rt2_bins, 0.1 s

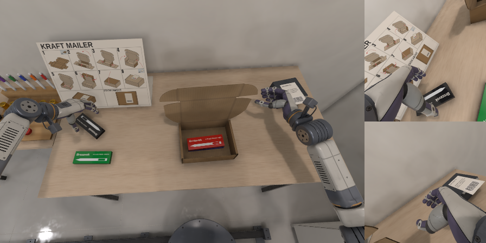R 652 -239 151, 54 73 -41, 79 -61 -6, 46, tips 15 16 125, 21 77 126, 4 77 125, -12 78 122, -28 80 110. L 623 481 85, 1 -1 -100, -80 60 -1, 90, tips 16 6 125, 21 -99 126, 4 -99 126, -13 -100 122, -28 -99 105. Base. Camera 253 86 728, 47 -1 -88, -5 -100 -2

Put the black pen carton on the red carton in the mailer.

0 128 128 128 128 128 128 132 128 128 128 128 128 128 128 128 128 128 128 128 128 128 128 129 131 127 127 128 126 16 128 128 128 128 128 128 128 128 128 128 128 128 128 128 128 128 128 128
